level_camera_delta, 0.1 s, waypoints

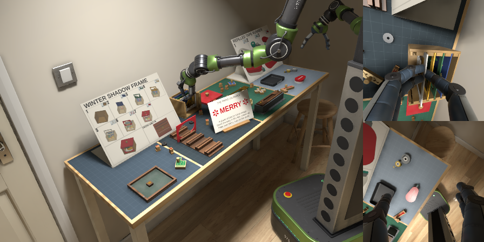R 768 574 1742, -4 99 12, 98 6 -17, 126, tips 0 -75 146, 12 74 147, -12 74 147. L -38 661 1376, -18 97 18, -72 -25 65, 0, tips 0 9 145, 12 -5 145, -12 -5 145. Base. Camera 1590, -5 51 86, 100 9 0

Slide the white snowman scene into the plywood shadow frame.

R500500500 L500510499506499507500t500486493i500511495m500512494 B500500500
